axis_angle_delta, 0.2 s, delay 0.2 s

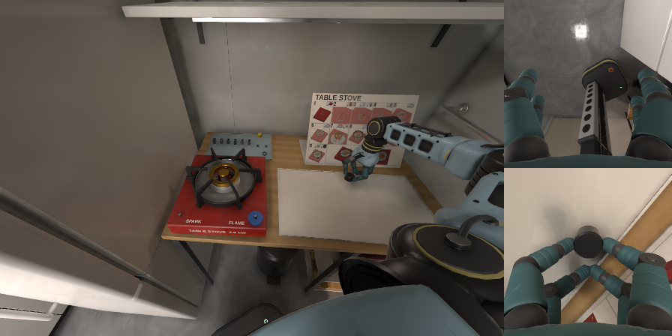R 363 -623 879, 0 0 -100, 100 2 0, 28, tips 19 -21 130, 19 23 130, -19 8 128, -19 -3 127. L 156 458 1133, -5 7 -100, 83 -55 -8, 112, tips 19 66 131, 19 -66 131, -19 -66 131, -19 66 131. Base. Head -26 45. Camera 123 -37 1397, 63 -31 -71, -44 -90 0

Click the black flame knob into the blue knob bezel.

right position: 0.0 0.6 1.3; gripper: 1.3; thumb: 0.0 1.4 -0.4; index: 0.0 -2.2 -0.8; middle: 0.0 -1.2 -0.6; ring: 0.0 1.2 -0.6
left position: 0.0 0.0 0.0
base: 0.0 0.0 0.0
